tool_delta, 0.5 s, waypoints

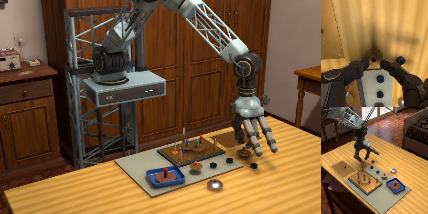R 299 633 1323, 2 100 -3, 41 -3 -91, 21, tips 0 -23 176, 30 124 157, 0 21 178, -30 122 159. Camera 699, 0 35 94, 100 1 0

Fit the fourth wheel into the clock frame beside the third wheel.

R499497520500500505501t500500500i500500500m500499500r500503498
